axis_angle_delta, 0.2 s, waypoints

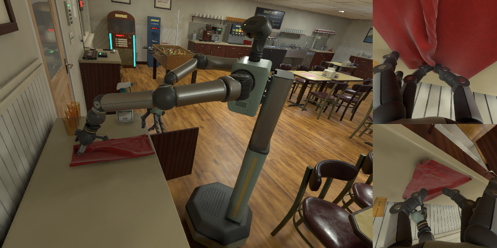R 511 326 981, 8 59 -81, -99 14 0, 30, tips 0 -25 145, 23 103 129, 0 23 146, -23 95 136. L 706 623 921, 42 20 -89, -66 74 -14, 0, tips 0 8 146, 23 -78 145, 0 -8 149, -23 -78 145. Camera -28 1111 1562, 31 -81 -49, -90 -41 11

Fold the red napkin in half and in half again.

right position: 0.1 0.0 0.0; gripper: 2.9; thumb: 0.0 -0.1 0.0; index: 0.0 0.0 0.0; middle: 0.0 0.0 0.0; ring: 0.0 0.5 -0.5
left position: -0.1 0.2 0.4; rotation: -0.75 -0.62 -0.25 6.1; gripper: 0.0; thumb: 0.0 -3.2 -2.0; index: 0.0 0.0 0.0; middle: 0.0 4.6 -3.6; ring: 0.0 0.0 0.0
